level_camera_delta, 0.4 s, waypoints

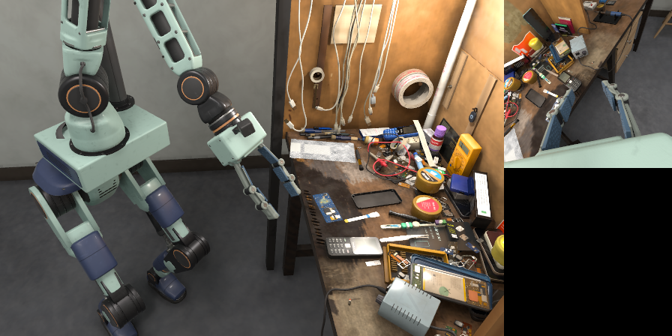R 60 564 572, 58 72 -38, -63 10 -77, 65. Camera 727, 0 64 77, 100 0 0

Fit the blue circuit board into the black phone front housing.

R587540607507546513500
